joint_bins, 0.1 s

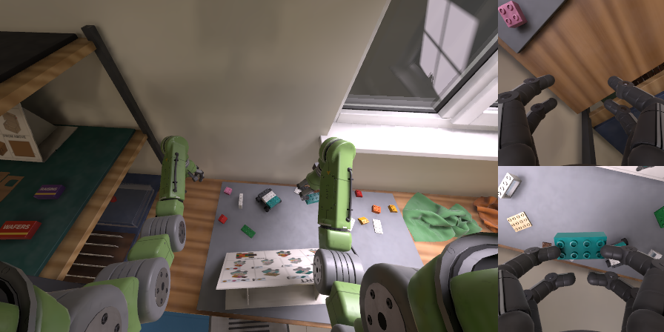R joints 11 -19 65 71 118 151 5, 466 -272 225, 5 1 -100, -19 98 0, 47, tips 18 -32 132, 18 31 131, -18 15 126, -18 -15 126. L joints 5 24 16 60 41 -122 -11, 600 244 133, 3 3 -100, -67 74 0, 70, tips 19 43 145, 18 -43 145, -18 -42 145, -18 42 145. Torso joints 816. Base. Camera 109 -5 876, 61 -3 -79, -5 -100 0

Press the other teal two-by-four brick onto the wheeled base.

119 142 118 122 134 123 132 64 128 128 128 128 128 128 128 128 128 128 128 128 128 128 128 128 128 128 128 142 128 128 128 128 128 128 128 128 128 128 128 128 128 128 128 128
